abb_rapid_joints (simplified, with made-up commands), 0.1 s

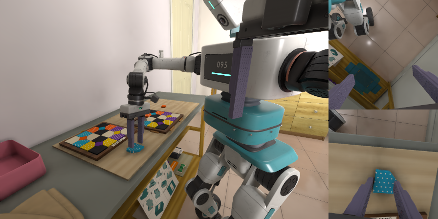R joints 95 41 -102 111 -95 72 -55, 451 -133 840, 13 10 -99, 80 58 17, 45. L joints 123 67 -84 118 120 -115 58, 321 300 1081, 0 0 -100, 0 100 0, 128. Torso joints 304. Base. Camera 534 411 1180, -35 -87 -34, -92 38 -4
T_ROB_R: MoveAbsJ [94.9,41.2,-102.1,111.3,-95.2,72.2,-55.1], v10, fine, tool0;
T_ROB_R: g_MoveTo 45.4;
T_ROB_L: MoveAbsJ [123.0,67.2,-84.3,117.9,120.4,-114.6,58.3], v10, fine, tool0;
T_ROB_L: g_MoveTo 128.0;
Set_torso [304.1];
Set_base [0.0,0.0,0.0];

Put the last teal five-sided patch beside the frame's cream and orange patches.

T_ROB_R: MoveAbsJ [93.6,41.0,-102.7,111.1,-96.7,71.1,-54.9], v80, fine, tool0;
Set_base [0.2,-0.1,0.0];
